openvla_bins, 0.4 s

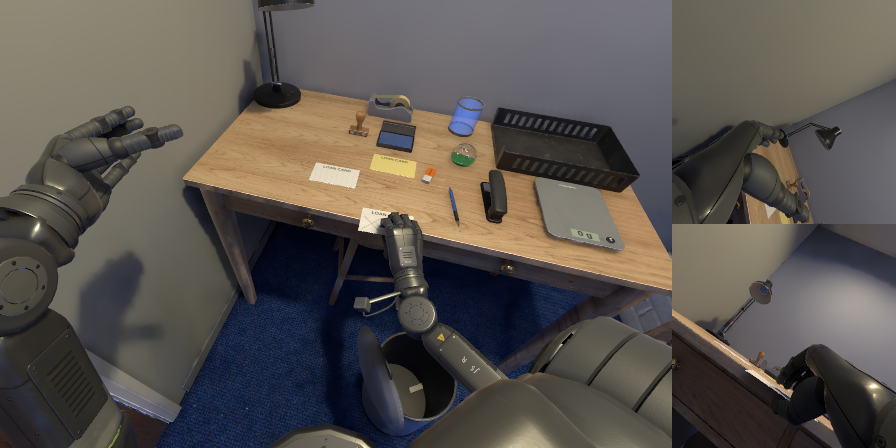R 117 12 717, -10 -33 94, -1 -94 -33, 19, tips 15 27 125, 21 61 126, 4 61 125, -12 62 121, -28 64 110. L -225 -119 367, 62 -60 50, 77 33 -54, 96, tips 15 12 123, 21 -106 124, 4 -106 125, -13 -107 122, -28 -104 102. Camera 1312, 5 -65 -76

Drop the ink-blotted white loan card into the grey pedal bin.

128 128 128 128 128 128 8 128 136 128 128 121 128 128 122 128 128 122 128 128 121 128 128 128 128 128 128 128 255 128 128 128 128 128 128 128 128 128 128 128 128 128 128 128
